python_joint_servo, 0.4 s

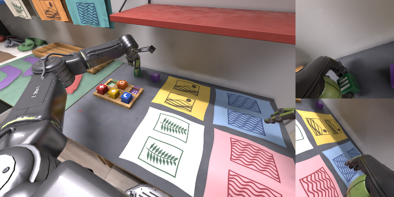R joints 101 77 -76 131 -90 75 -148, 383 -241 130, -1 0 -100, 91 42 -1, 96, tips 15 -12 123, 21 106 124, 4 106 125, -13 107 122, -28 104 102. L joints 90 49 -87 77 59 -71 57, 635 358 36, 1 0 -100, -91 -42 -1, 35, tips 15 -20 124, 24 -70 125, 6 -70 125, -9 -40 58, -21 -40 53. Torso joints 275. Base. Head 25 45. Camera 96 34 426, 64 30 -71, 42 -91 0
right.servo_j([1.771, 1.342, -1.330, 2.290, -1.575, 1.314, -2.580])
right.gripper.move(0.096)
right.move_thumb(0.015, -0.012, 0.123)
right.move_index(0.021, 0.106, 0.124)
right.move_middle(0.004, 0.106, 0.125)
right.move_ring(-0.013, 0.107, 0.122)
right.move_little(-0.028, 0.104, 0.102)
left.servo_j([1.573, 0.857, -1.511, 1.339, 1.026, -1.239, 0.989])
left.gripper.move(0.035)
left.move_thumb(0.015, -0.020, 0.124)
left.move_index(0.024, -0.070, 0.125)
left.move_middle(0.006, -0.070, 0.125)
left.move_ring(-0.009, -0.040, 0.058)
left.move_little(-0.021, -0.040, 0.053)
torso.move(0.275)
base.move(0.000, 0.000, 0.000)
head.move(0.437, 0.786)

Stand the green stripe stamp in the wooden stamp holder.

right.servo_j([1.772, 1.342, -1.329, 2.291, -1.575, 1.314, -2.579])
left.servo_j([1.606, 0.967, -1.476, 1.446, 1.075, -1.268, 0.902])
left.gripper.move(0.020)
left.move_thumb(0.016, -0.037, 0.121)
left.move_index(0.023, -0.060, 0.123)
left.move_middle(0.006, -0.062, 0.122)
left.move_ring(-0.011, -0.041, 0.057)
left.move_little(-0.021, -0.041, 0.051)
